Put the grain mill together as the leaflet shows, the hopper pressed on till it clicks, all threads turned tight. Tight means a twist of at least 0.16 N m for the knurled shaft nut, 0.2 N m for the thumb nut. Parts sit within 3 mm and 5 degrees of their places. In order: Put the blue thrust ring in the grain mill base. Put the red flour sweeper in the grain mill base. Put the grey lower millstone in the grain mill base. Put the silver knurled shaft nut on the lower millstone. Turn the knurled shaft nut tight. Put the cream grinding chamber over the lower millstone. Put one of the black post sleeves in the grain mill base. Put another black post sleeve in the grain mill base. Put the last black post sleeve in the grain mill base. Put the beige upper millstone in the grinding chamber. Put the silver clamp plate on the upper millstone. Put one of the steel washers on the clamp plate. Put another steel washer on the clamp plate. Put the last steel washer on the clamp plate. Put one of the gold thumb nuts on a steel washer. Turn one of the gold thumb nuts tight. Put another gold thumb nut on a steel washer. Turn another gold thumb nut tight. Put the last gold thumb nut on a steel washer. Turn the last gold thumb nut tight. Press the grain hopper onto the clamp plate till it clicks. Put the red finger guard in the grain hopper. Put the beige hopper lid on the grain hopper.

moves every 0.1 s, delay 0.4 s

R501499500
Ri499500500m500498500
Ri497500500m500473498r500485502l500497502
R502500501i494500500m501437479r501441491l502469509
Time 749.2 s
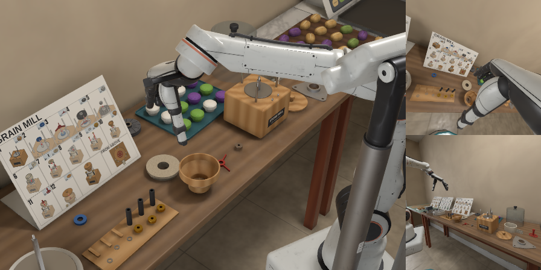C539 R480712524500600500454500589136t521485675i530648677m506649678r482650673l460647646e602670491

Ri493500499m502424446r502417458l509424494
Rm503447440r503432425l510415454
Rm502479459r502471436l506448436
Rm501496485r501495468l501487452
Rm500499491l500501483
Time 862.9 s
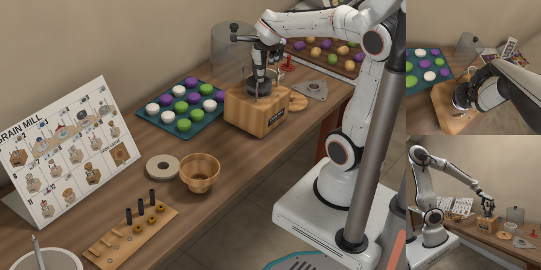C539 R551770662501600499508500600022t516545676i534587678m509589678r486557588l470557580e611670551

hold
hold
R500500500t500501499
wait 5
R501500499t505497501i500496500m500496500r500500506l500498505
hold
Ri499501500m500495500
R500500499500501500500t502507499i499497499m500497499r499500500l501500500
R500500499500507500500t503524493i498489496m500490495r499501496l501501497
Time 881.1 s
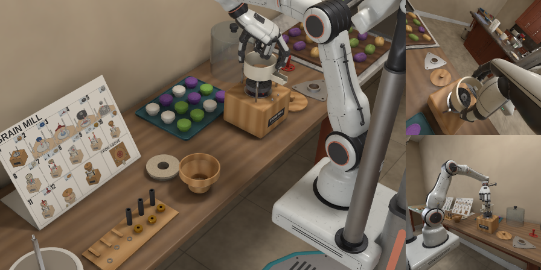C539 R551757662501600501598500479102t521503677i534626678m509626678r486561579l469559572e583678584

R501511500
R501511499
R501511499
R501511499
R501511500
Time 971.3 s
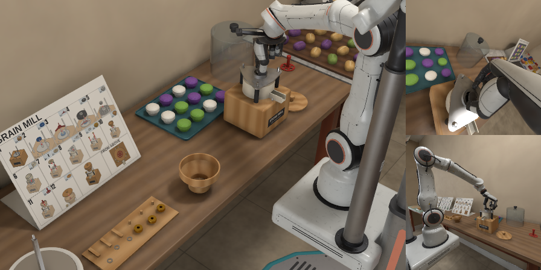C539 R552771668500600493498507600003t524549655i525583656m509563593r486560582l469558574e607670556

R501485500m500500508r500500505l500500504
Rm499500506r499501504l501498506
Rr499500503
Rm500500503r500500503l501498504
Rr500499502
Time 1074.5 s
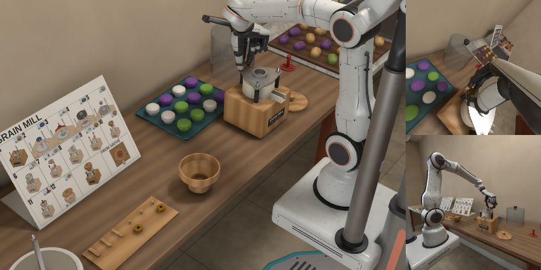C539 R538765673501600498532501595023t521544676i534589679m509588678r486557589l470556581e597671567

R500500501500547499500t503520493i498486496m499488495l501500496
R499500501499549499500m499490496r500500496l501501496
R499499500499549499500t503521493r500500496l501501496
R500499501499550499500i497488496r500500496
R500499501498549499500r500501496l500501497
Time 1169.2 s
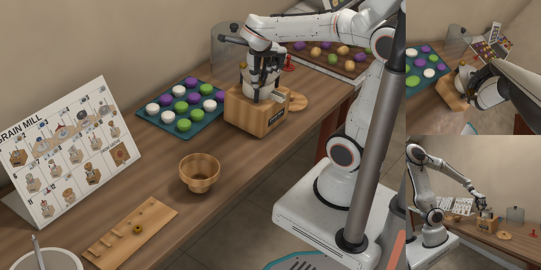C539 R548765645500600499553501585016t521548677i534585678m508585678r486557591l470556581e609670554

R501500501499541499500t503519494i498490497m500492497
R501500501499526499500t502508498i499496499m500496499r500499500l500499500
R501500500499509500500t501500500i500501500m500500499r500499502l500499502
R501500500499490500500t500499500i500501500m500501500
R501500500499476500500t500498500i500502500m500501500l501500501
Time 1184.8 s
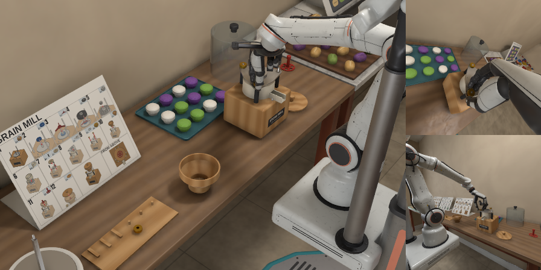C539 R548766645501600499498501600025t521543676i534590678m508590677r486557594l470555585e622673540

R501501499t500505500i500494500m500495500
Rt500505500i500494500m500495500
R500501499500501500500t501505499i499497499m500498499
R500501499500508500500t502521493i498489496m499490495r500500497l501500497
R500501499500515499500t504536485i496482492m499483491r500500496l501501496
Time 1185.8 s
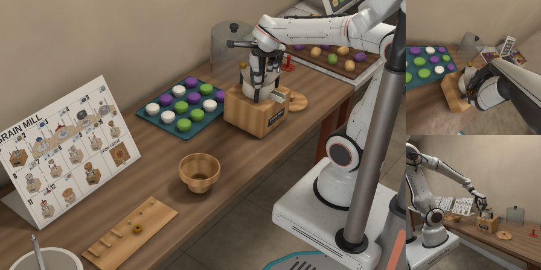C539 R548766644501600499513501599015t520549676i534584678m509586678r486557591l470556582e621672542

R501500501500520499500
R501500501499520500500t511538483r500501496l500501497
R501500501499520500500
R501500501499520499500i496480492r500501497l500501497
R501500501499520499500t512539483r499502498
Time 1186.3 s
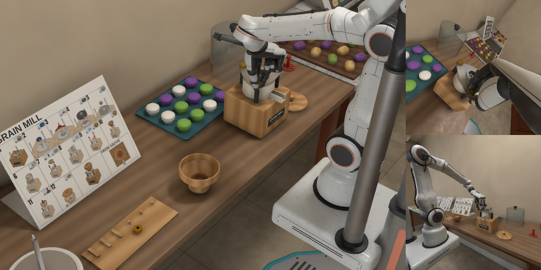C539 R547766645501600500549500587013t517550675i534583678m507585677r486558585l470558576e613670551

R501500501499520499500
R501500501499521500500
R501500501499521500500t513539483i494480492r500502499
R501500501499519499500
R501500500499513499500
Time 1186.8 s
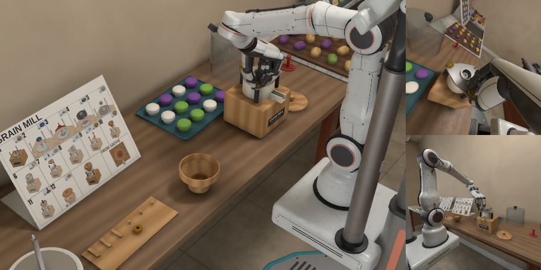C539 R547766645501600500580499560012t516550675i536582677m507585677r486560580l469559573e601670561

Rt515539483
hold
hold
R502500499500508500500
R502500499500515500500
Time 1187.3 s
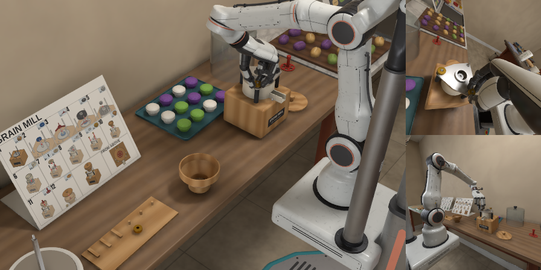C539 R547766645502600499593499537012t518550675i534582677m507586677r486561580l469559572e594671566

R501499499500517500500
R501500499500517500500
R501500499500518500500
R501499499499517500500t508539483
R501499498499510501500
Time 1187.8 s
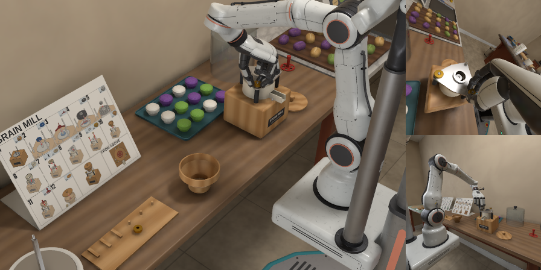C539 R547766646502600499598498521012t522550676i534581677m507586677r486561580l469559572e590672570

hold
Rt510538483m501478489
R501500497500501500500
hold
hold
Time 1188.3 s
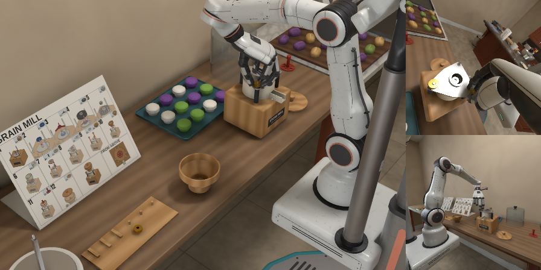C539 R547766646501600499600499500012t520550676i534581677m507587677r486561580l469559572e587674574

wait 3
Rt505520493i497491496m499488495
Rt501500500i500499500m500499500
Rt500499500i500501500m500501500
Rt500499500i500501500m501501500
Rt500499500i499502500m500502500
Rt500498500i499502500m500502500
Rt501497499i499503499m500504499
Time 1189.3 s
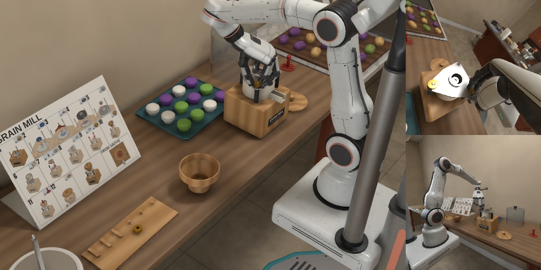C539 R547766646502600499600498499015t520548676i535582677m509588678r486561580l469559572e586674574

Rm500502499
Rm500499500
R501499500i500501500m500497500
hold
Rm500499500
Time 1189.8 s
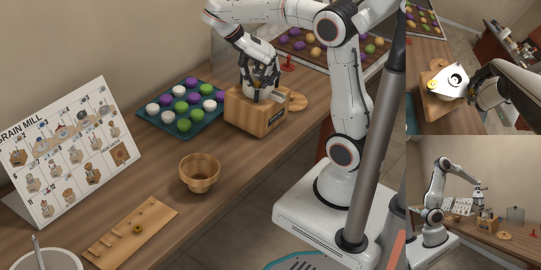C539 R547766645502600499600498499022t520546676i535586677m509591678r486561580l469559572e586674574

Ri500499500
Rt500499501i500501501r500499502l500499502
Rr500500505l499499502
Rt500499501
Rr500499503l501500502
Ri500501500r500499502l501500502
R501496500r500499502l501500502
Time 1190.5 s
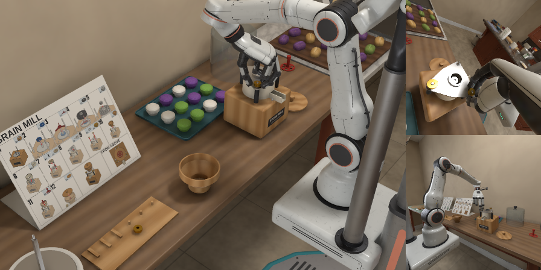C539 R547766645501600499600499499024t521543676i534588677m509590677r486561582l468558574e587674574

R501490500r500499502l501500502
R501484500r500498504l500500502
R500482499r500498505l500500502
R500485499r500498504l500500502
R501493499t501500500i499501500r500500503l500500502
R501499500r500500502l500500502
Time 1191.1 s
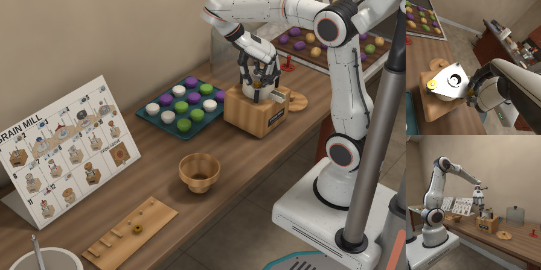C539 R547763645501600499600499499025t520543676i534589678m509590677r486559587l469558577e587674573

Rr500500502l500500502
Rl501500502
R500495499
R499488497l501499501
R497486494500498500500l500499501
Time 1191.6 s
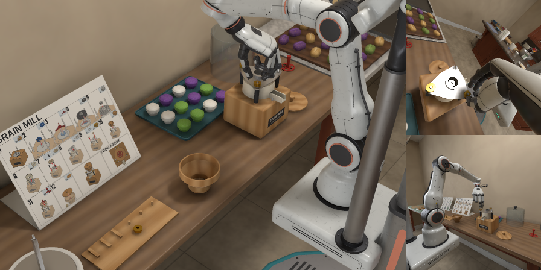C539 R547758645501600499600499499026t521543676i533590678m509590677r486558593l468558580e588673573

R495491492500494500500l500499501
R493496490500490500500
R491499486500485500500l501499501
R488500483500482500500
R486501480500481500500l501499501
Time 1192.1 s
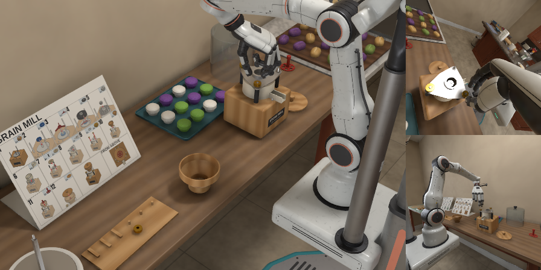C539 R546754644501600499600499501026t521543676i533590678m509590677r486557594l469557583e589673571

R486501479500481501500
R486501480500482501500
R485500480499481501500
R485501479499481501500
R485501479500481501500
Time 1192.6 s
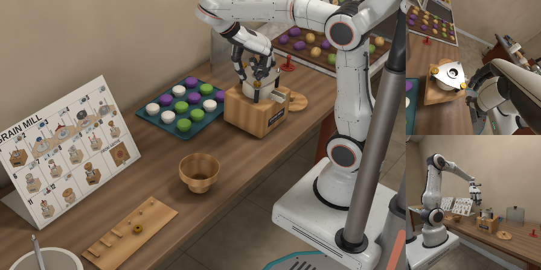C539 R539754635502600499595498531026t521543676i533590678m509590677r486557594l470556584e594671564

R486501480500481501500
R486501480499481501500
R486501480499482501500
R485501479500481501500
R485501480500481501500
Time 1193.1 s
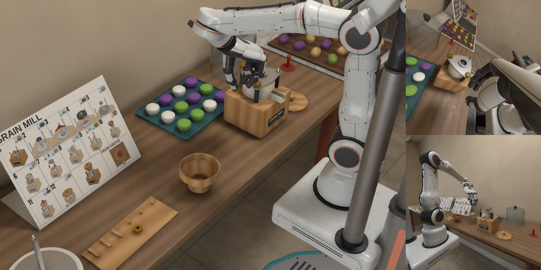C539 R531755624502600500577498563026t521543676i533590678m509590677r486557594l470556584e601670559

R486501480499481501500
R486501480499482501500
R486502480500482501500
R485503480500481501500
R485503480499481501500
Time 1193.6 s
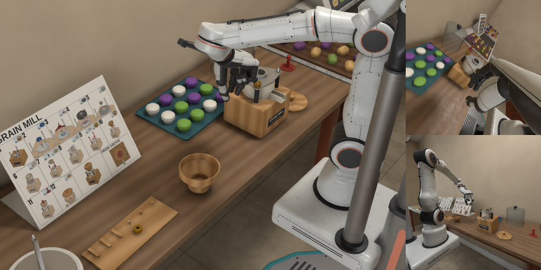C539 R522756613502600500550499587026t521543676i533590678m509590677r486557594l470556584e607670556

R486503480499481501500
R486503481499481501500
R486504480499481501500
R486504480499482502500
R485504480499481502500
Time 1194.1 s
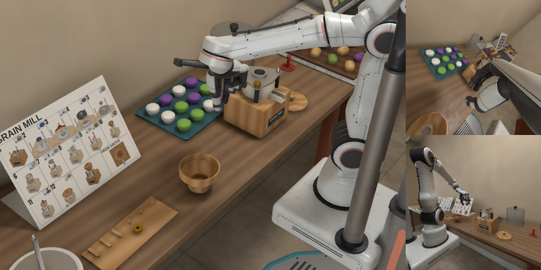C539 R514758602502600501517499599026t521543676i533590678m509590677r486557594l470556584e612670556

R485505481499481501500
R485505481499481501500
R486505480499481501500
R486506480499481501500
R485506481499481502500
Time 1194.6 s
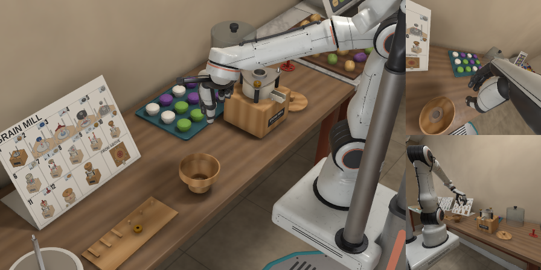C539 R505760591502600501481499598026t521543676i533590678m509590677r486557594l470556584e616670556

R485507481499481502500
R485507481499481501500
R485508481499481501500
R485508481499482501500
R486508481499482501500
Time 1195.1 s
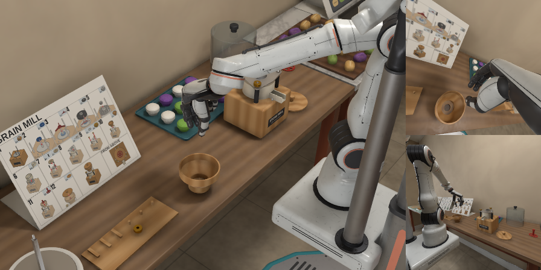C539 R497764580501600501447500585026t521543676i533590678m509590677r486557594l470556584e617670557

R486509481499481502500
R486510481499481502500
R485510481499482501500
R484510481499481501500
R485511482499481501500
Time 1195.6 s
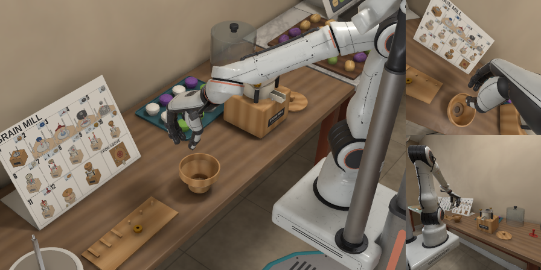C539 R489768570502600501423500564026t521543676i533590678m509590677r486557594l470556584e615670557

R485511482499481501500
R485511482498481501500
R485510482498482501500
R485510482499482501500
R485511481499481501500
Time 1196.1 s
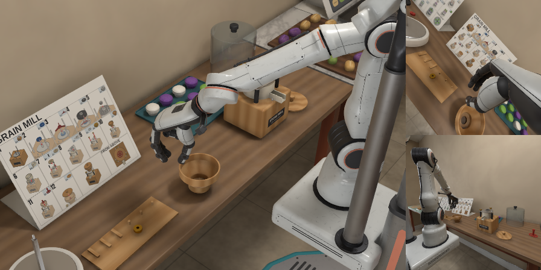C539 R480775558501600502404501529026t521543676i533590678m509590677r486557594l470556584e607670556

R485511481498481501500
R485511482498482501500
R484511482498482501500
R485511481498481501500
R485511481498481501500
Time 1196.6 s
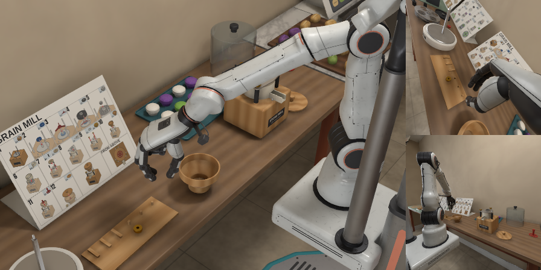C539 R472781547501600502400501493026t521543676i533590678m509590677r486557594l470556584e595671556

R485511481498482501500
R487510485498482501500
R491507489498482500500
R493509492498486500500
R492516491499492501500
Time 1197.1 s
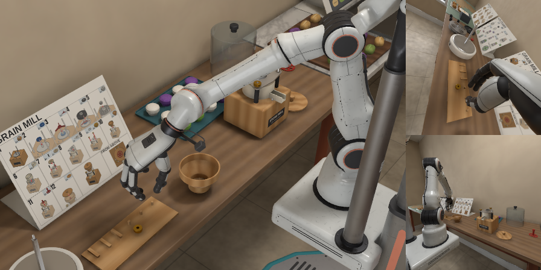C539 R464787537500600502408501462026t521543676i533590678m509590677r486557594l470556584e583673556

R493522491499497500500
R496523494499499500500
R499517498
R501508500
hold
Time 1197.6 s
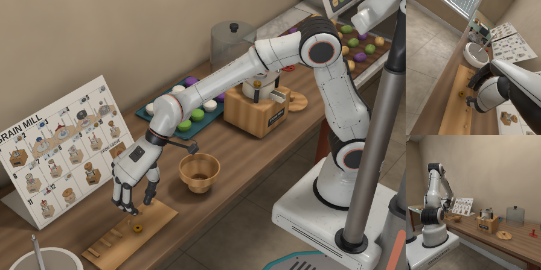C539 R458794530500600501422501438026t521543676i533590678m509590677r486557594l470556584e571677555

R501499501
hold
hold
hold
R502498500
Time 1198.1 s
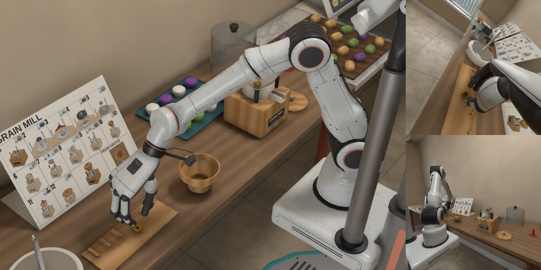C539 R457801528500600500422500437026t521543676i533590678m509590677r486557594l470556584e566680555

hold
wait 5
R500508500
R500516500
R500519499
R501516499
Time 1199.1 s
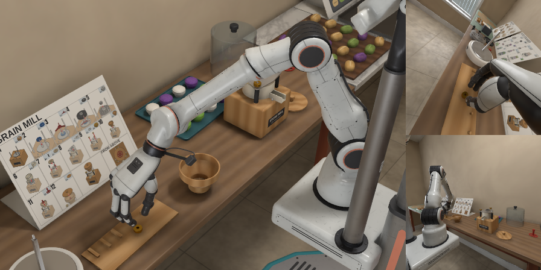C539 R457801528500600500422500437026t521543676i533590678m509590677r486557594l470556584e566680555

R501515500
R501513501
R501507501
R501501500
hold
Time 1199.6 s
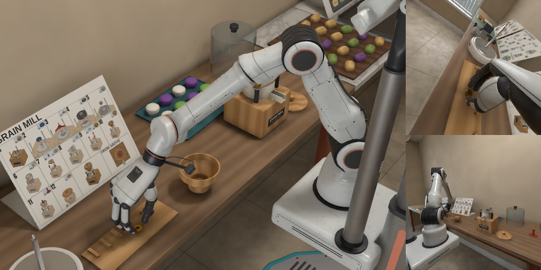C539 R457810528500600500422500437026t521543676i533590678m509590677r486557594l470556584e561682555

Rt500501500i500499500m500498500
Rt500503500i500496500m500496500
hold
Rt500503500i500496500m500496500
Rt500503500i500496500m500496500
Rt500499500i500501500m500499500
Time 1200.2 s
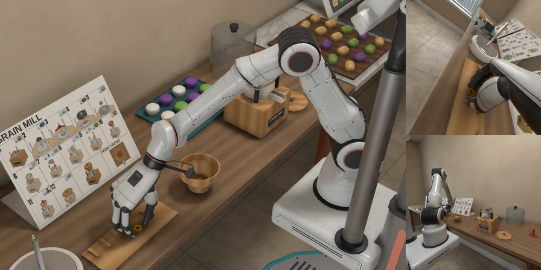C539 R457812528500600500422500437023t521544676i533589678m509588677r486557594l470556584e560683555

Rt500505499i500499499m500499499r500500499l500500499
Rt501512497i499496499m499496498r500500496l500500497
Rt502517495i499492498m499493497l501501496
R501496500t501515495r500500496l501501496
R501492500t501515496i499491497m500492497r500500496l501501496
R501487500r500500496
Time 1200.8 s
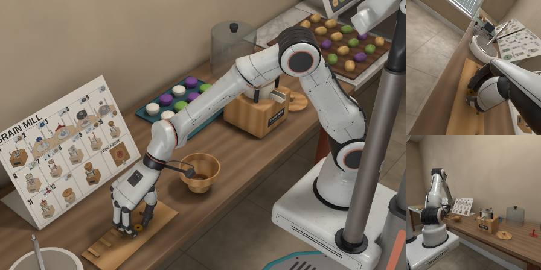C539 R457812528500600500422500437019t521546676i534586678m509585678r486557593l470556584e560683555

R501485500r500501496l500501497
R501483500r499501496l500501497
R501483501
R501489501r499501496l500501497
hold
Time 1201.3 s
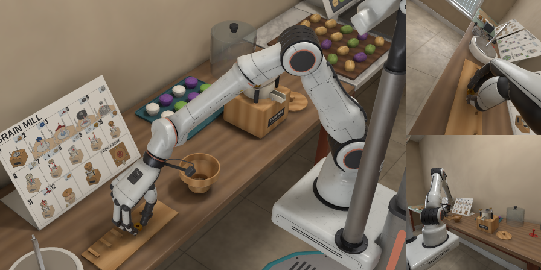C539 R457809528500600500422500437016t522547676i534585678m509584677r486557586l470557577e562682555

R501499500
Rr500502498l500501499
R501496500
R501484500
R502470501
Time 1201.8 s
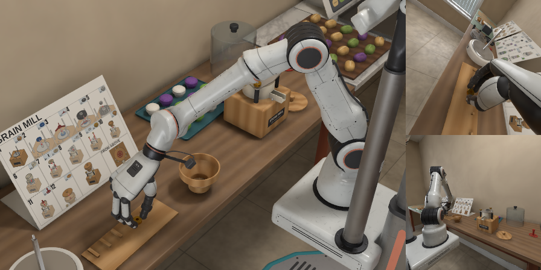C539 R457804528500600500422500437016t522547676i534585678m509584677r486558581l469559573e564680555

R504457504
R507452508
R511455513
R515462519
R521470525499501499500
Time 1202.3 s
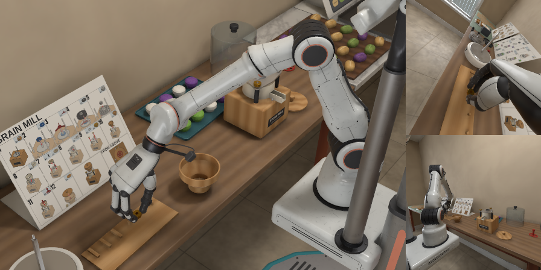C539 R457793529500600500422500437016t522547676i534585678m509584677r486560579l469560572e570678555

R525476531499502499500
R530482537500502499500
R533487541500502499500
R534490542500502498500
R534491543501502498500
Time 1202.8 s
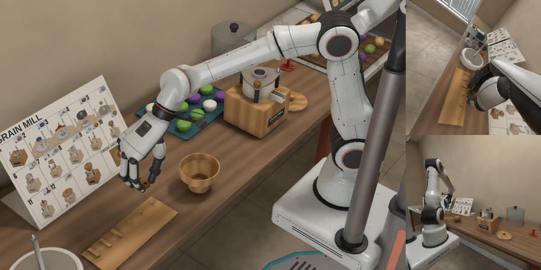C539 R466774540499600499421499439016t522547676i534585678m509584677r486560579l469560572e586672558

R535492543501502498500
R535492543501502498500
R535492543501502498500
R534492543500502498500
R534492543500502498500
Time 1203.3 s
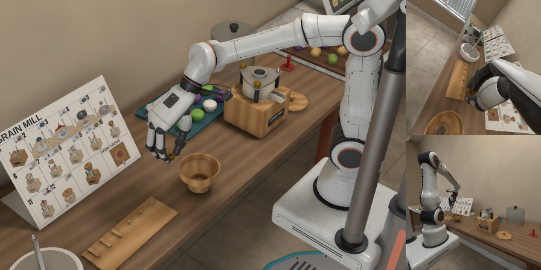C539 R483768562499600499419498442016t522547676i534585678m509584677r486560579l469560572e602670558

R534492543501502498500
R534492543501502498500
R534491542501502498500
R534492543501502498500
R533492543
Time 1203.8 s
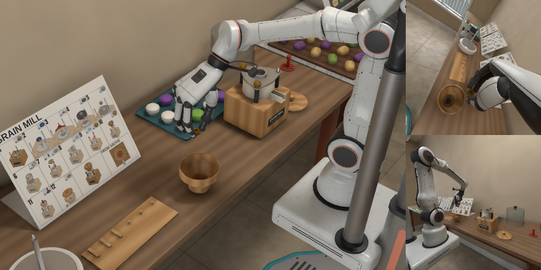C539 R502763585498600499416498445016t522547676i534585678m509584677r486560579l469560572e610670554

R534492543500502497500
R534492543500502497500
R534492543500502498500
R534492544501502498500
R534493543501502498500
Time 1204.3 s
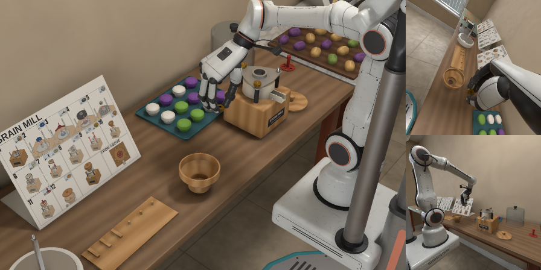C539 R520758608498600499414498449016t522547676i534585678m509584677r486560579l469560572e610670552

R534492543500502498500
R533492542500502498500
R534492543
R534492543500502498500
R534492543500502498500
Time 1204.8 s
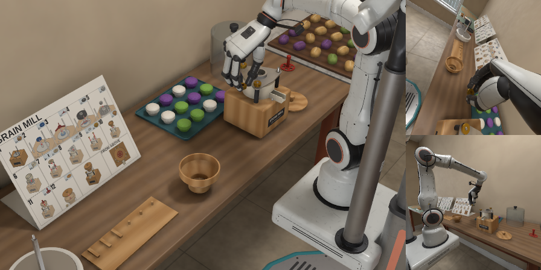C539 R538754630499600498412498452016t522547676i534585678m509584677r486560579l469560572e605670559

R534492543501502498500
R532493541501502499500
R528495535500502499500
R524498529500502499500
R517504521
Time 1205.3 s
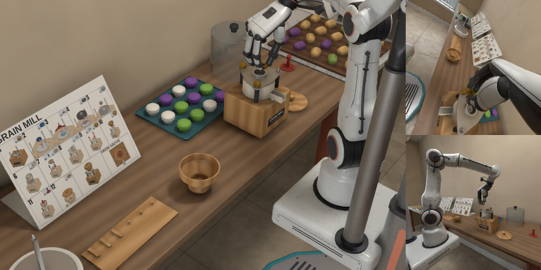C539 R556749653499600498410499456016t522547676i534585678m509584677r486560579l469560572e603672573

R511511514
R506517508
R503518504501500499500
R501511501
hold
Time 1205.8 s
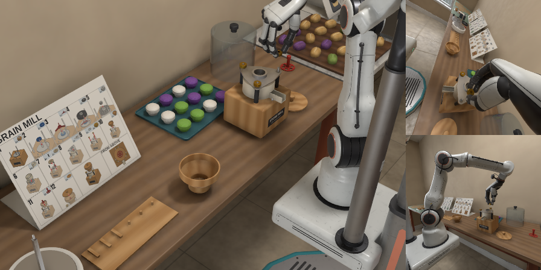C539 R567750667499600497409498458016t522547676i534585678m509584677r486560579l469560572e604675585

R501499498
hold
hold
hold
hold
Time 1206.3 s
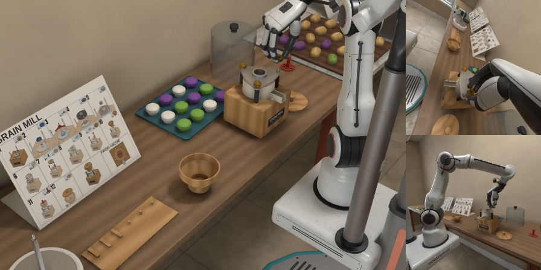C539 R568755669500600498409499458016t522547676i534585678m509584677r486560579l469560572e604675587

hold
hold
hold
R499500499
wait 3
R500506499
R499513499
R499515498
R500512498
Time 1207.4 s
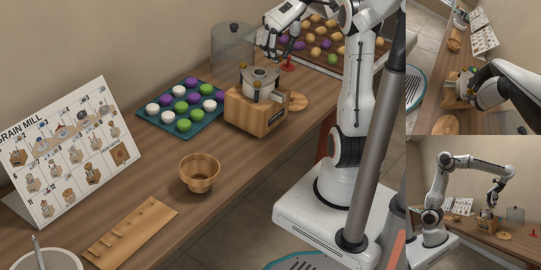C539 R568755668500600498409499458016t522547676i534585678m509584677r486560579l469560572e604675586

R500509499501500500500
R500507500
R500508499t500515495i498491497r500501500
R500505499
hold
